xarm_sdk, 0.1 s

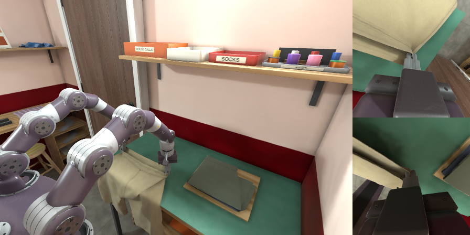R 539 -182 72, 0 -1 -100, 67 -75 0, 2. L 544 178 69, 0 0 -100, -16 99 0, 2. Base. Camera -1 -588 717, 75 50 -43, 55 -83 1
right.set_servo_cartesian([538.7, -181.8, 71.9, 179.8, 0.4, 41.7])
right.set_gripper_position(18)
left.set_servo_cartesian([543.8, 177.8, 68.7, -179.9, 0.2, -170.7])
left.set_gripper_position(19)
base.move(0.0, 0.0, 0.0)

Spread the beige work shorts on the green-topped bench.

right.set_servo_cartesian([542.7, -182.3, 70.1, 179.9, 0.5, 41.7])
right.set_gripper_position(0)
left.set_servo_cartesian([547.7, 178.0, 66.8, -180.0, 0.3, -170.7])
left.set_gripper_position(27)
base.move(44.4, 0.0, -0.1)
